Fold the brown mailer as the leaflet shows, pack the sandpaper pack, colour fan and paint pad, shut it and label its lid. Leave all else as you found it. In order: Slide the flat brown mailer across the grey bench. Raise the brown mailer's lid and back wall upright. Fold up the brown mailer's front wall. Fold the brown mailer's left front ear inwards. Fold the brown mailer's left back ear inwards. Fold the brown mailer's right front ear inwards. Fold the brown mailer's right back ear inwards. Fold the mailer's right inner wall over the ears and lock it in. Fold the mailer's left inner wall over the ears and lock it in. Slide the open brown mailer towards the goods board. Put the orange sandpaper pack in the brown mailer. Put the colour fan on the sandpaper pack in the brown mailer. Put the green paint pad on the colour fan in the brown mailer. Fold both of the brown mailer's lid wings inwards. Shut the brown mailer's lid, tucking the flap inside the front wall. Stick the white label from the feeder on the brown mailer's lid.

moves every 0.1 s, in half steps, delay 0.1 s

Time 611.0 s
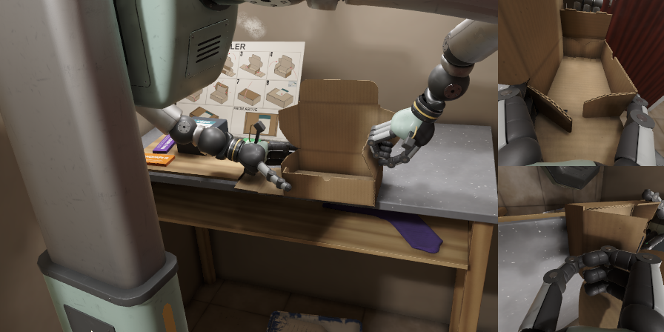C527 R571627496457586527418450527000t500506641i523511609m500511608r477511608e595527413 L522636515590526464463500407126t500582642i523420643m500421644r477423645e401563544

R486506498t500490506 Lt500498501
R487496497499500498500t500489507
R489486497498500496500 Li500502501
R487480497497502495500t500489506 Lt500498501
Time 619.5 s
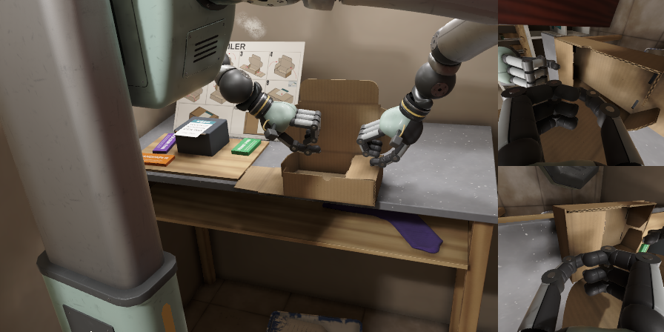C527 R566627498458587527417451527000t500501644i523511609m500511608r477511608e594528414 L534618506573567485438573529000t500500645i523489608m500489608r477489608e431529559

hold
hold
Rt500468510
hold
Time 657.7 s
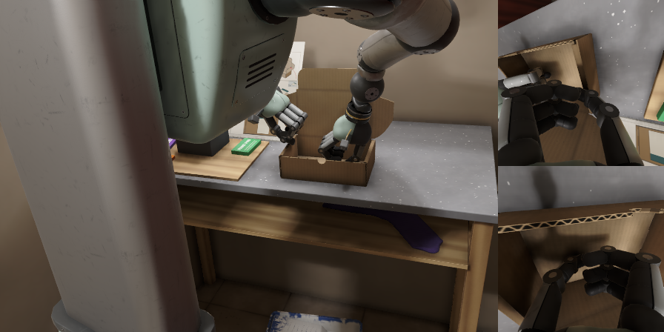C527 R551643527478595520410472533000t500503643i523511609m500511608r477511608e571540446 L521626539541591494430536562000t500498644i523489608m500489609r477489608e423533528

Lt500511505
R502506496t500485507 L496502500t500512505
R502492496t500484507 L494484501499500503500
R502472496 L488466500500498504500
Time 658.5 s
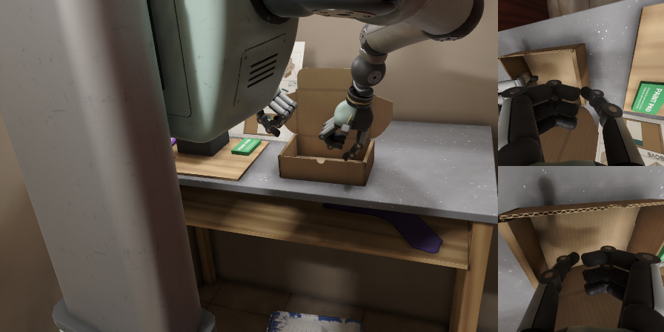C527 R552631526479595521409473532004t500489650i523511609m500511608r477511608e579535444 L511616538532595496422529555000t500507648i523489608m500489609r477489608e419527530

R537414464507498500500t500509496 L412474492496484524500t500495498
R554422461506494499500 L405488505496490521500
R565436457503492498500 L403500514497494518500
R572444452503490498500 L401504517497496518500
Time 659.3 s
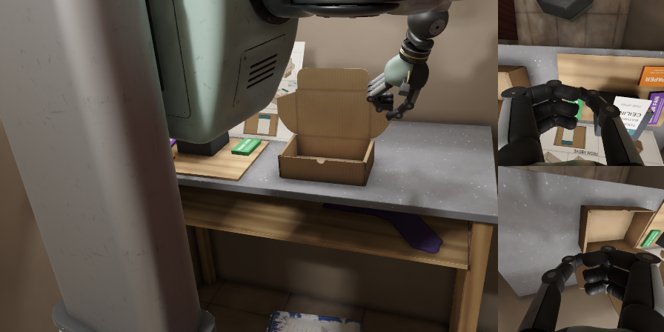C527 R579602509480594528406474521000t500499645i523511609m500511608r477511608e604518419 L469613542505600494410507543000t500501645i523489608m500489609r477489608e400520526

R568474469503492493500 L403504521499496514500e471480490
R548480478502494496500 L402504519500496516500e472488489
R523490488 L404506518499494517500e478488490
L405506520498494515500e480486491
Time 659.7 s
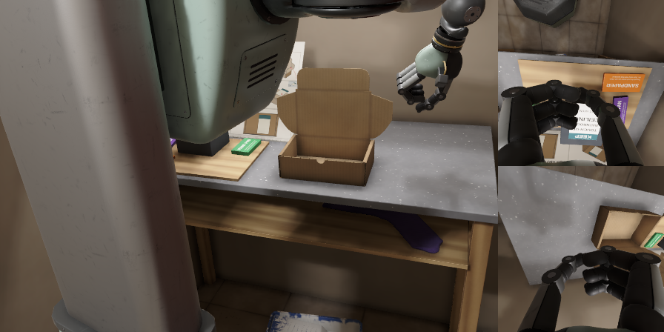C527 R592597503482594529404477515000t500499645i523511609m500511608r477511608e608514411 L448615546494600494408497540000t500501645i523489608m500489609r477489608e392516523

L405504520498496515500e479490489
L410504517499496514500e483496491
L428502513500498512500
L449502507500498507500
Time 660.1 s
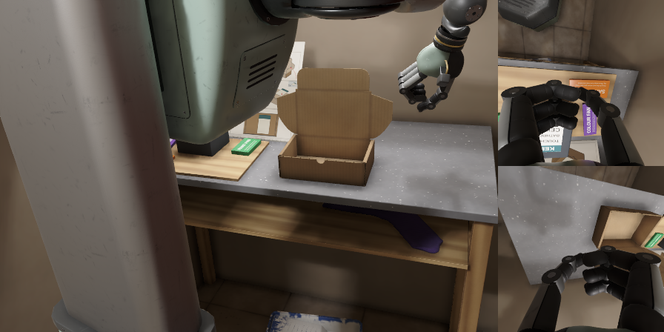C527 R592597504482594528404477515000t500499645i523511609m500511608r477511608e608514410 L428617551484598492408488537000t500501645i523489608m500489609r477489608e386513520

L473500502500498504500
hold
hold
hold
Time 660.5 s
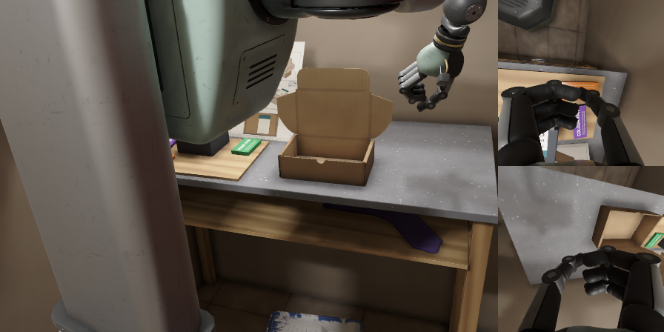C527 R592597504482594528404477515000t500499645i523511609m500511608r477511608e608514410 L423617552481598491408486536000t500501645i523489608m500489609r477489608e384513519

hold
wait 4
Lt500505502i500498505m500498504r500498504
Lt500531506i500483523m500483522r500483522
Lt500569500i500448534m500448533r500447533
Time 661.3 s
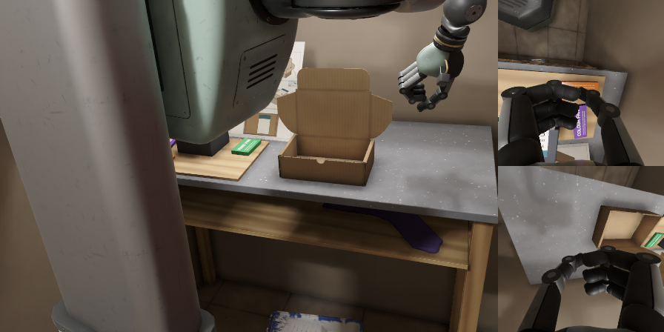C527 R592597504482594528404477515000t500499645i523511609m500511608r477511608e608514410 L423617552481598491408485536000t500501646i523489609m500489609r477489609e385513519

Lt500584487i500421520m500424522r500421520
Lt500573479i500428500m500425499r500428501
Lt500547478i500456487m500453486r500457488
Lt500528481r500483490
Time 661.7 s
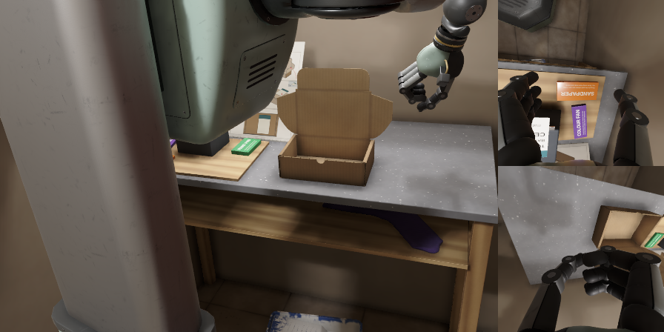C527 R592597504482594528404477515000t500499645i523511609m500511608r477511608e608514410 L423617552481598491408485536126t500574644i523418640m500419641r477417640e385513519

Lt500515488i500491494m500493494r500492494
hold
Lt500502499i500501500m500501501r500501501
L500508500501500497500t500496504i500508505m500505503r500507504
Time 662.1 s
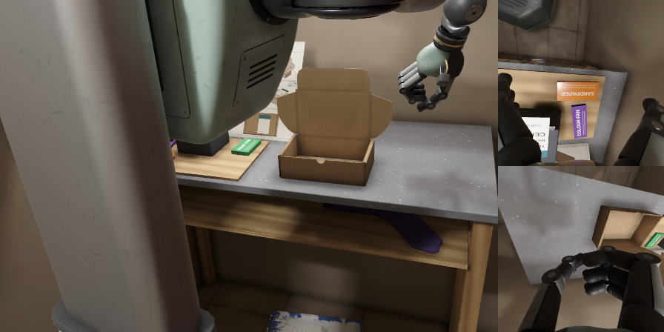C527 R592597504482594528404477515000t500499645i523511609m500511608r477511608e608514410 L423617552481598491408485536126t500601626i523400630m500399630r477399629e385513519

L499522503501500495500t500492507i500512507m500509505r500511506
L500538507505500492500t500489509i500511507m500511507r500512507
L499550510507502489500t500488510i500511508m500511508r500511508
L500552512507502484500t500488509i500511508m500512508r500511508
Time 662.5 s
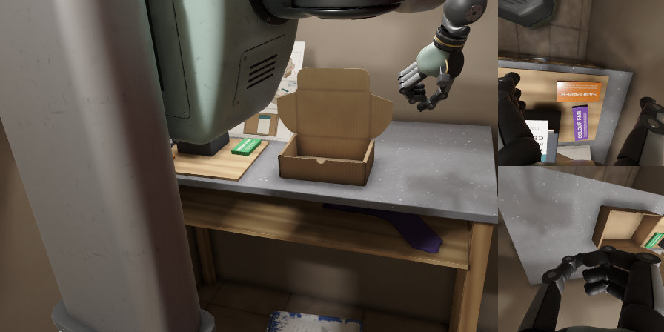C527 R592597503482594528404477515000t500499645i523511609m500511608r477511608e608514410 L423622553485599493407488536126t500595631i523410636m500407634r477409635e384515519

L500546516509500480500t500488508i500511507m500511507r500511507
L500536516509500483500t500488508i500506504m500512507r500511507
L501528513507500489500t500494503i500506503m500505503r500505503
L504522511505500492500t500495503m500504503r500504503
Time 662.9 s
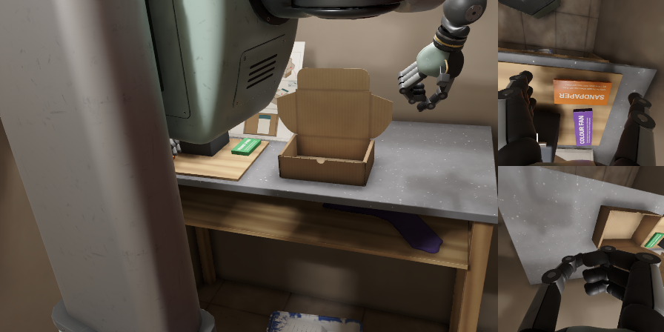C527 R592597504482594528404477515000t500499645i523511609m500511608r477511608e608514410 L423633557497600498407498536126t500583641i523422644m500420643r477421644e382518517

L505520509t500498501i500502501m500501500r500501501
L504518507t500493503i500504501m500503501r500504501
L502516503t500499500i500501500m500503501r500502500
L502510503t500499501m500499500
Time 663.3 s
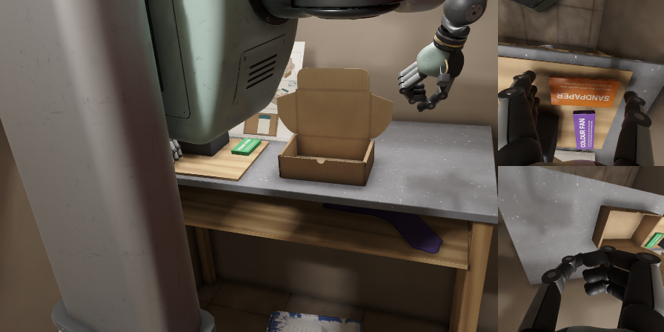C527 R592597504482594528404477515000t500499645i523511609m500511608r477511608e608514410 L424638560500600499407500536126t500578644i523425646m500424645r477424646e383520517

Lt500501500i500499500m500501501r500499500
hold
Lt500499500
hold
L501502497t500499500
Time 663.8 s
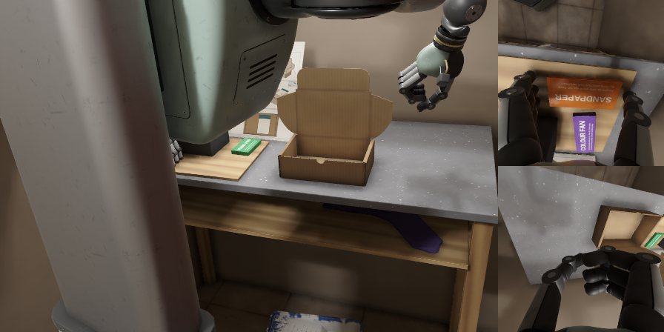C527 R592597503482594528404477515000t500499645i523511609m500511608r477511608e608514410 L425639560500600499407500536126t500577644i523426646m500425646r477425646e384521518

L501506497
L499508498
L501496497
hold
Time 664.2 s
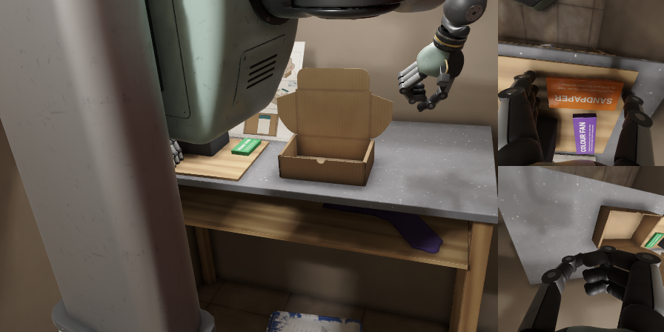C527 R592597503482594529404477515000t500499645i523511609m500511608r477511608e608514410 L425640560500600499407501536126t500576644i523425646m500425646r477425646e385521518

L501498497
hold
hold
hold
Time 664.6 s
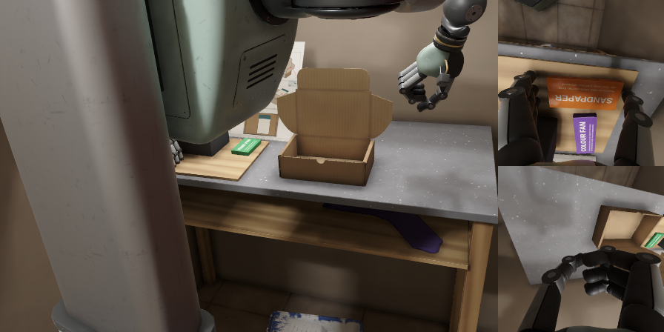C527 R592597503482594528404477515000t500499645i523511609m500511608r477511608e608514410 L425640560500600499407500536126t500576644i523425646m500425646r477425646e384521518

Lt500497500i500501500m500502500r500502500
Lt500494500i500505500m500505500r500506500
Lt500491500i500508500m500508500r500509500
Lt500490500i500510500m500510500r500511500
Lt500491500i500510500m500510500r500505500
Lt500498500i500505500m500505500r500506500
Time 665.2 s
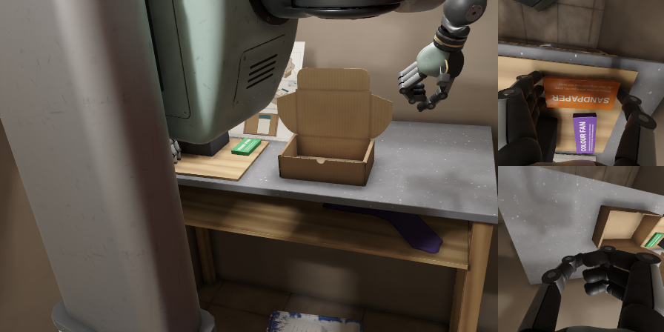C527 R592597503482594528404477515000t500499645i523511609m500511608r477511608e608514410 L425640560500600499407500536114t500566645i523435646m500435646r477435646e384521518

Lt500502501i500501501m500501501r500502501
Lt500496502i500502501m500502501r500505501
Lt500489504i500505502m500505502r500506502
Lt500485503i500506501m500506501r500506501
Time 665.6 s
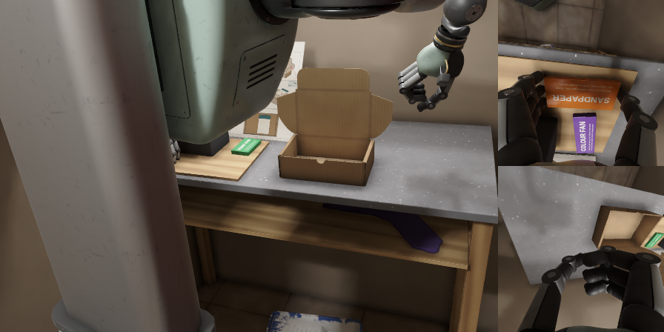C527 R592597503482594529404477515000t500499645i523511609m500511608r477511608e608514410 L425640560500600500407500536113t500567645i523436647m500436647r477437647e384521518

Li500508501m500508501r500508501
Lt500487502
Lt500487502i500508501m500508501
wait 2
L497478488501500502500
L496452477499500505500
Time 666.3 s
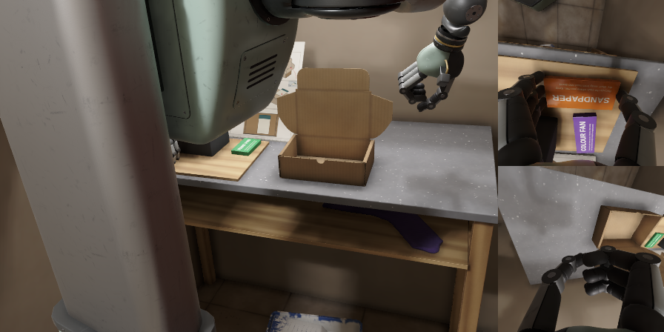C527 R592597503482594528404477515000t500499645i523511609m500511608r477511608e608514410 L425639560500600499407500536110t500566646i523438647m500438647r477438646e384521518

L506426471494502513500
L520410467489502521500
L545412466489500521500
L565428468491500517500e560480538
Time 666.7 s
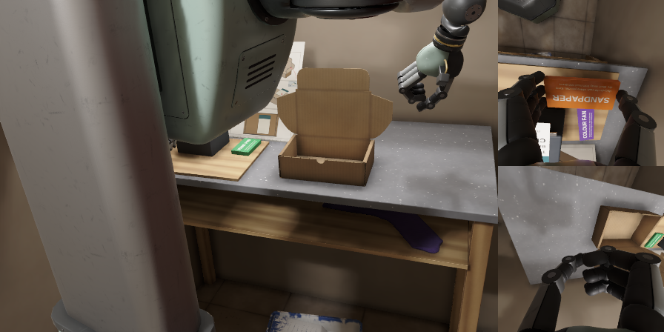C527 R592597503482594529404477515000t500499645i523511609m500511608r477511608e608514410 L426623554489599495408492537110t500566646i523438647m500438647r477438646e383517518

L586454472497502507500e565472538
L600474475502502499500e568474536
L602484476503500493500e569474533
L605486477502500492500e567484525
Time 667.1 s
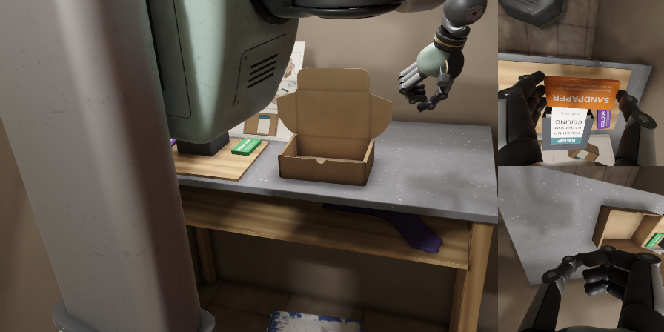C527 R592597504482594528404477515000t500499645i523511609m500511608r477511608e608514410 L445615548485599494408489538110t500566646i523438647m500438647r477438646e394511525

L602488476504502491500e564496525
L604490475504502491500e567498523
L603486478504500491500e568502520
L605488477504500491500e573502517
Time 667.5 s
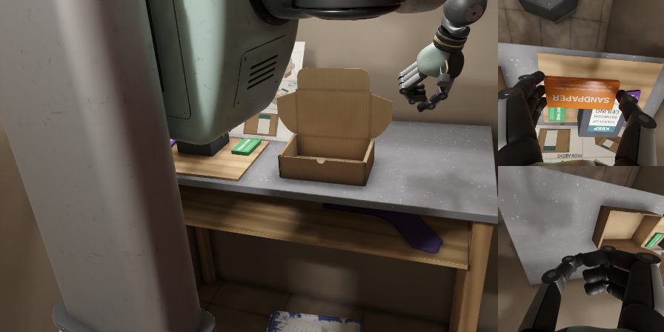C527 R592597503482594528404477515000t500499645i523511609m500511608r477511608e608514410 L468613543492600497408494539110t500566646i523438647m500438647r477438646e408509530

L600492475505500492500
L602490476505502492500
L601494474503502493500
L601496474501500495500
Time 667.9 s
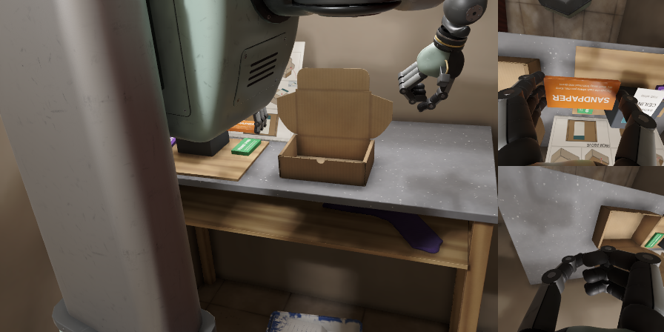C527 R592597503482594528404477515000t500499645i523511609m500511608r477511608e608513410 L491611538497600499408498539110t500566646i523438647m500438647r477438646e424509532

L602498472502500496500
L602500472e599504490
L601504470e602508483
L601506470501500497500e606508479
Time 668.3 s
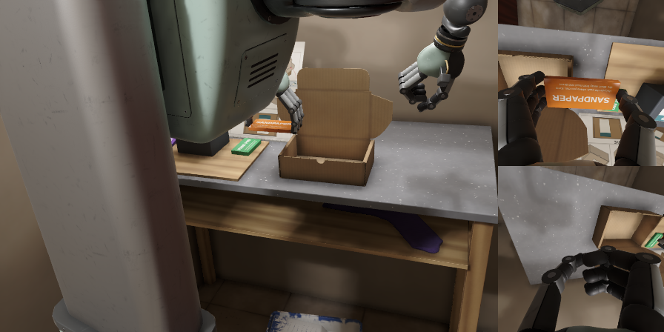C527 R592597503482594528404477515000t500499645i523511609m500511608r477511608e608513410 L513611533499600500408499539110t500566646i523438647m500438647r477438646e443511532

L601506470e605494470
L597508472502502499500e605498461
L592522478e601518454
L575542485e583536452
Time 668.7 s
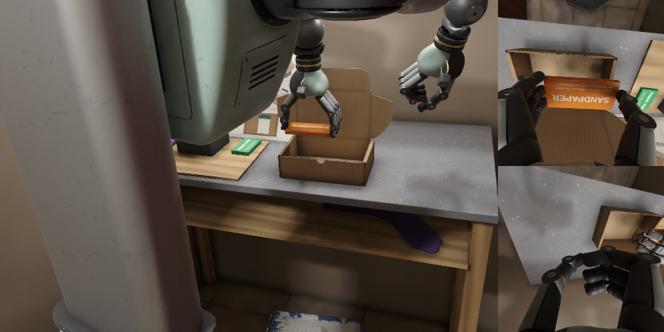C527 R593597503482594529404477515000t500499645i523511609m500511608r477511608e608514410 L536614526499600500408499539110t500566646i523438647m500438647r477438646e466511525

L544564499e560548460
L515578510
L500578512
L495568508
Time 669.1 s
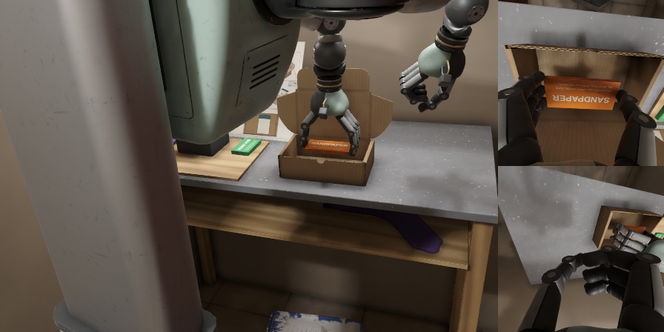C527 R593597503481594529404476515000t500499645i523511609m500511608r477511608e608514410 L545629526499600500408499539110t500566646i523438647m500438647r477438646e480520517

L495554503
L497536499
L497518499
L497504499502500499500
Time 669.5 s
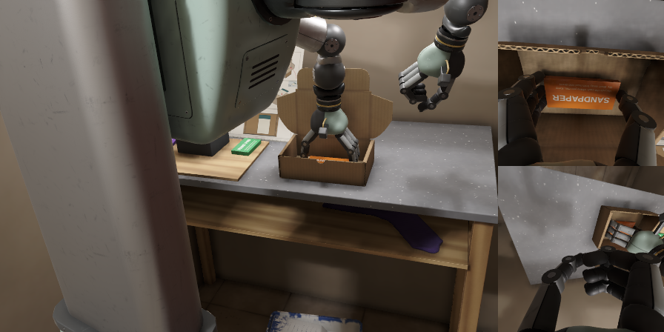C527 R593597503481594529404476515000t500499645i523511609m500511608r477511608e608513410 L544640527499600500408499539110t500566646i523438647m500438647r477438646e482529513

hold
hold
hold
hold
L496496500
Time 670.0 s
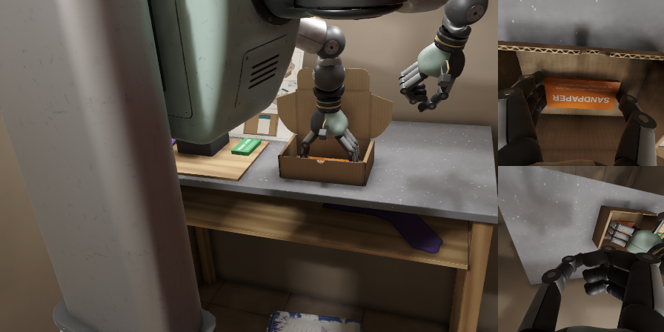C527 R593597503481594529404476515000t500499645i523511609m500511608r477511608e608513410 L544640527499600500408499539110t500566646i523438647m500438647r477438646e482529512

L494496501
hold
hold
hold
L496500498t500488502r500508502
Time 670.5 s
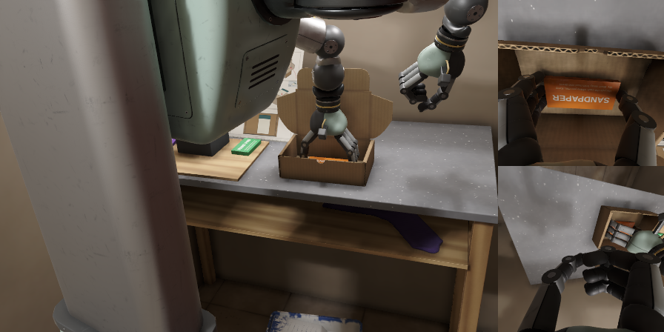C527 R593597503481594529404476515000t500499645i523511609m500511608r477511608e608514410 L544640527499600500408499539110t500566646i523438647m500438647r477438646e482529513

L496506498
L497508499
L497508499
L496506498
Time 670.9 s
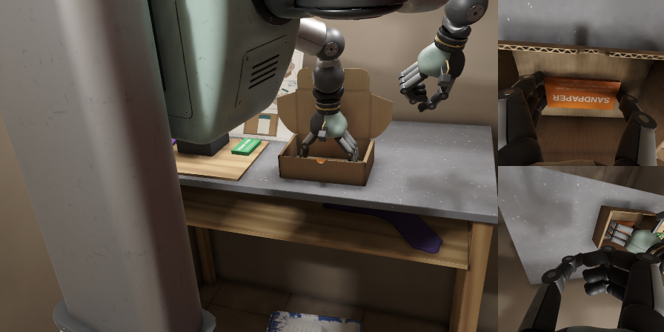C527 R593597503481594529404476515000t500499645i523511609m500511608r477511608e608514410 L544641527499600500408499539110t500566646i523438647m500438647r477438647e482530512

L495496499
L496496498
hold
hold
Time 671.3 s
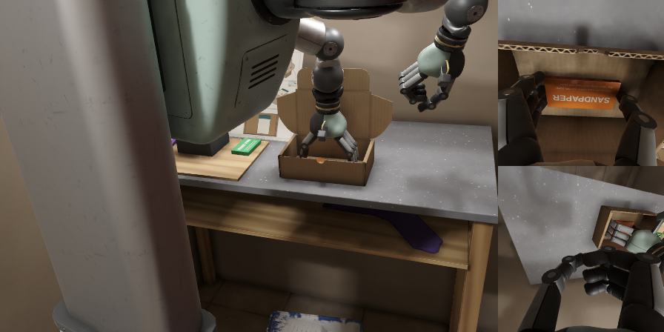C527 R593597503481594529404476515000t500499645i523511609m500511608r477511608e608514410 L544642527500600500408500539110t500566646i523438646m500438647r477438647e482530512

hold
hold
Lt500494502i500504501m500503501r500503501
Lt500499500i500500501m500500501r500500501
Lt500501500i500499500m500499500r500499500
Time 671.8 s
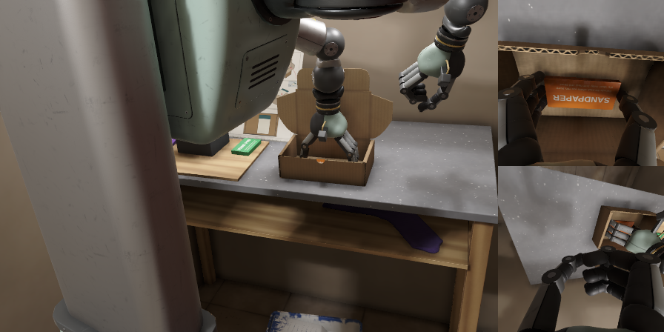C527 R593597503481594529404476515000t500499645i523511609m500511608r477511608e608513410 L544641527499600500408499539111t500567646i523438647m500438647r477438647e482530512

hold
Lt500501500i500499500m500499500r500499500
Lt500501500i500499500
Lt500505500i500495500m500495500r500495500
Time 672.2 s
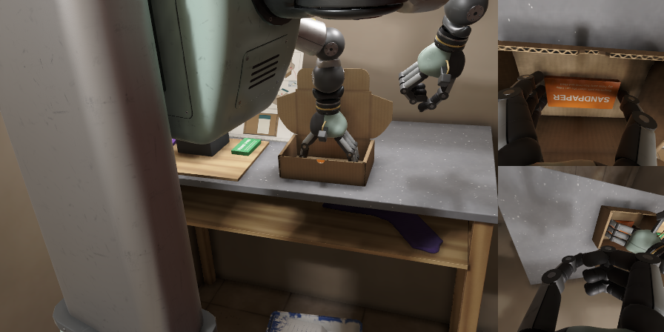C527 R593597503481594529404476515000t500499645i523511609m500511608r477511608e608513410 L544641527499600500408499539114t500568645i523436647m500436647r477436647e482530512

Lt500507500i500492500m500491500r500492500
Lt500507499i500489499m500490499r500489498
Lt500510496i500489497m500489497r500489496
Lt500509496i500491496m500491496r500490496
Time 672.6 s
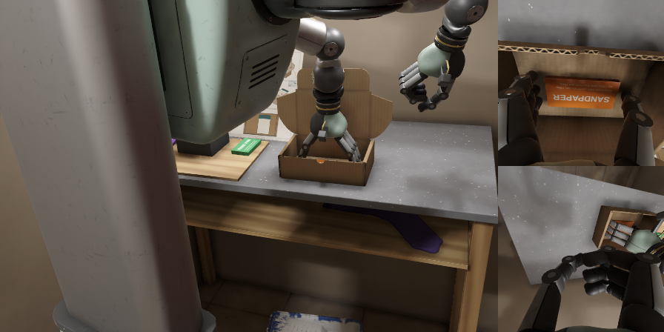C527 R593597503481594529404476515000t500499645i523511609m500511608r477511608e608513410 L544641527499600500408499539126t500575645i523426646m500426646r477427646e482530512

Lt500507496
Lr500496498
hold
hold
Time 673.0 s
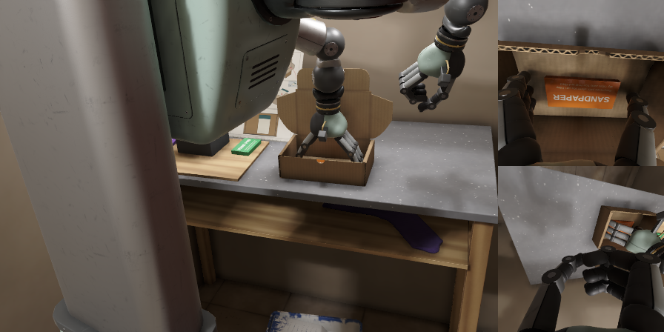C527 R593597503481594529404476515000t500499645i523511609m500511608r477511608e608514410 L544641527499600501408499539126t500582641i523419643m500419643r477419643e482530512

hold
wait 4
L497482499
L496454498
L492428495
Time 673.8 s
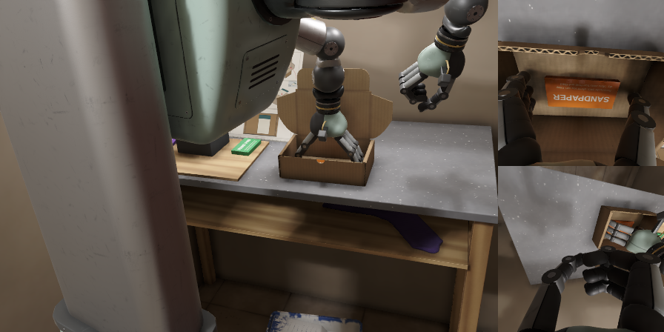C527 R593597503481594529404476515000t500499645i523511609m500511608r477511608e608514410 L544640527499600500408499539126t500583640i523419642m500419643r477418642e482529513

L485412490
L468410486500496500500
L448416487500488500500
L427438495497480499500e429460540
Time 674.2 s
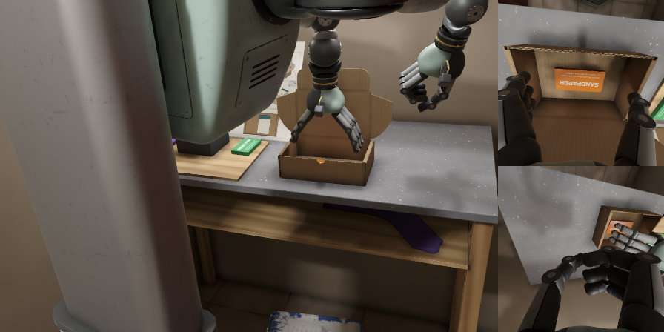C527 R593597503481594529404476515000t500499645i523511609m500511608r477511608e608513410 L541622526500600501408499538126t500583640i523419642m500419643r477418642e474519520

L411464507497470499500
L398482517498464501500
L397486519498462501500
L401486517498462501500
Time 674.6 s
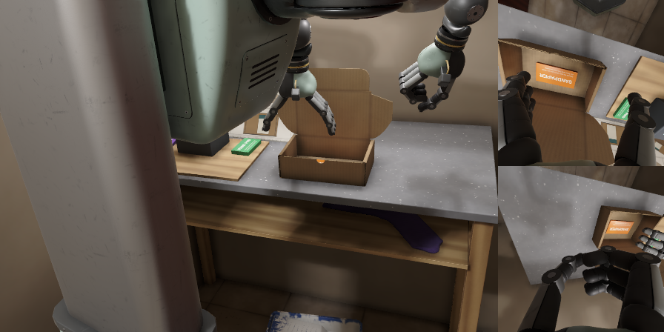C527 R593597503481594529404476515000t500499645i523511609m500511608r477511608e608513410 L523613527500600501402500518126t500583640i523419642m500419643r477418642e455513529

L401486517500462500500e416478515
L399488518500462500500e412470508
L403488521498464501500
L403492525498462501500
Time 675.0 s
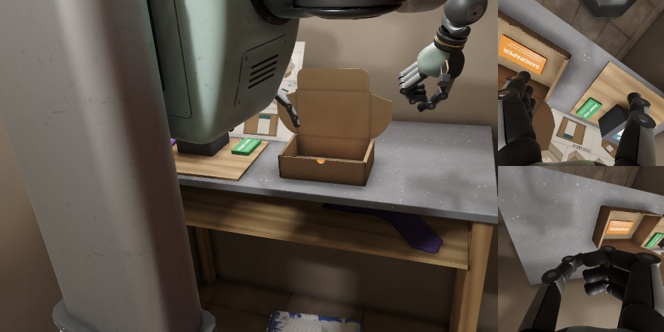C527 R592597503481594529404476515000t500499645i523511609m500511608r477511608e608513410 L502610532500600501401500489126t500583640i523419642m500419643r477418642e434509533

L407494532500462500500
L413496538500464500500
L416498543500462500500
L420502550500462500500e443496487
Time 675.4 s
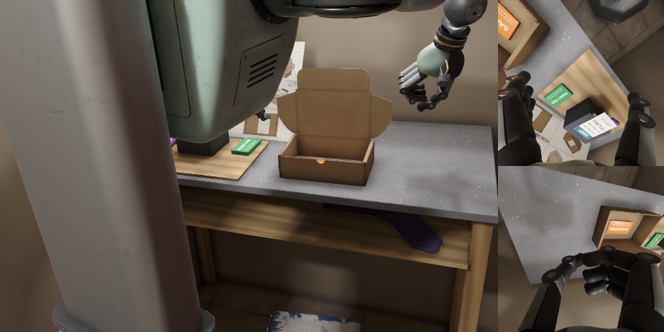C527 R592597503482594529404477515000t500499645i523511609m500511608r477511608e608513410 L481609539500600501408500462126t500583640i523419642m500419643r477418642e414509531

L423504558500462500500
L427506560500464500500
L426508563501464502500
L427508565501462502500
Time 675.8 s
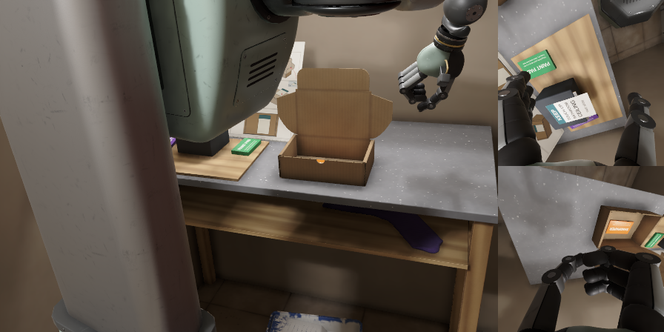C527 R592597503482594529404477515000t500499645i523511609m500511608r477511608e608513410 L465610552500600500422500437126t500583640i523419642m500419643r477418642e402509528

L427508565500462500500
L428508562502464499500
L427508565503462501500
L430508563503462501500e504500502
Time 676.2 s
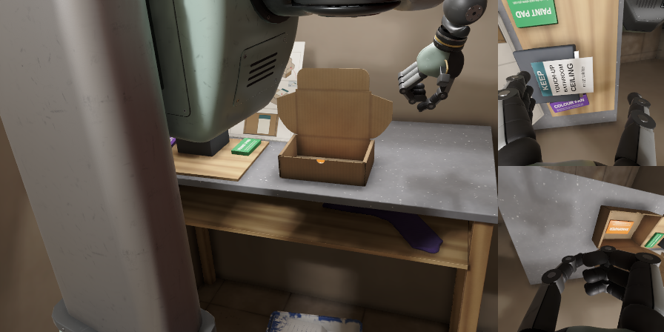C527 R592597504482594528404477515000t500499645i523511609m500511608r477511608e608513410 L449613567500600500443500418126t500583640i523419642m500419643r477418642e396511525

L429508564503464501500
L438504556503468501500
L450504541500474500500
L469500526500484500500
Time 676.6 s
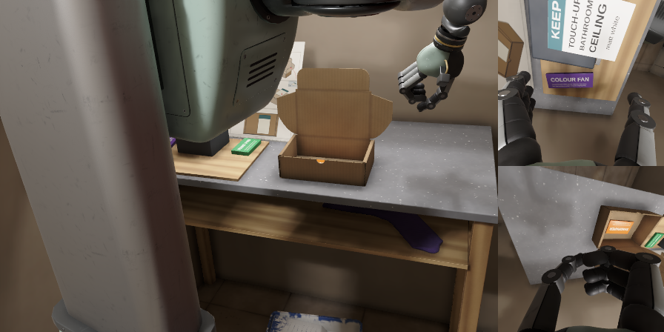C527 R592597504482594528404477515000t500499645i523511609m500511608r477511608e608513410 L434615581499600500468500405126t500583640i523419642m500419643r477418642e396512525

L487498510
L499496498503498501500
L501496497
hold
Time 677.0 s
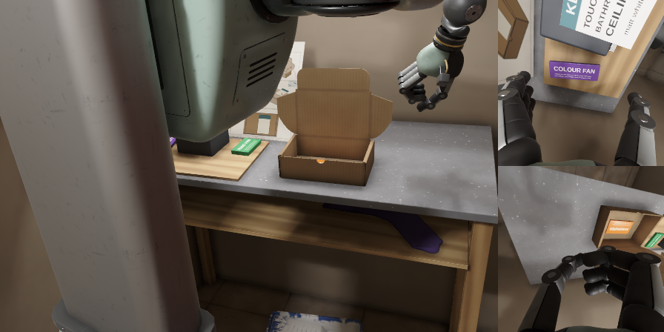C527 R592597504482594528404477515000t500499645i523511609m500511608r477511608e608513410 L430615585500600500475500403126t500583640i523419642m500419643r477418642e397512525

L501512502
L501534509
L499556517
L501568521
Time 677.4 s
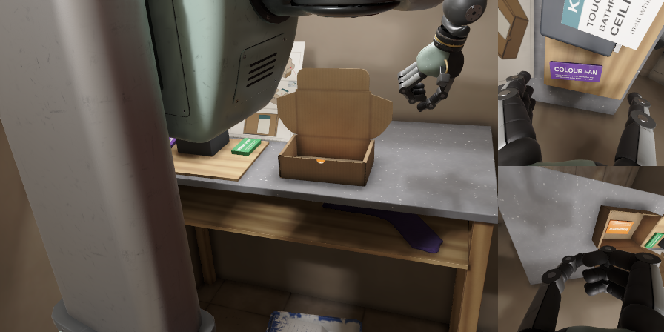C527 R592597503482594529404477515000t500499645i523511609m500511608r477511608e608513410 L430619586500600500475500403126t500583640i523419642m500419643r477418642e399514526

L500568516
L500556507
L498542501
L498536497
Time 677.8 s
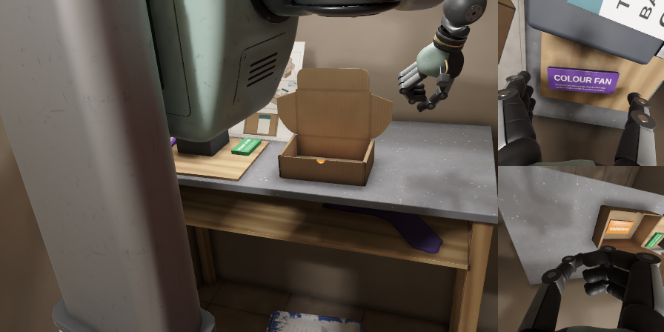C527 R592597504482594528404477515000t500499645i523511609m500511608r477511608e608513410 L430634590500600500476499403126t500583640i523419642m500419643r477418642e409523528

L500526496
L501510497
hold
hold
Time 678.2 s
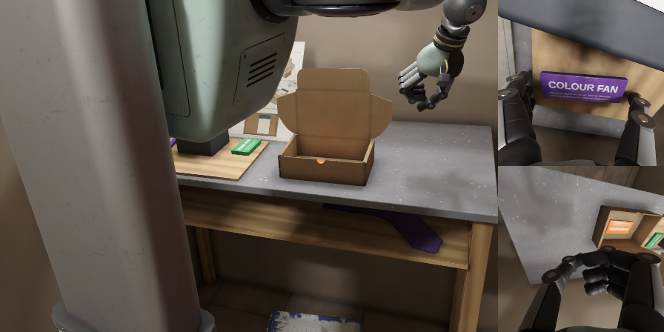C527 R592597504482594529404477515000t500499645i523511609m500511608r477511608e608513410 L430640590500600500476500403126t500583640i523419642m500419643r477418642e412528528

hold
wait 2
L503496493
hold
hold
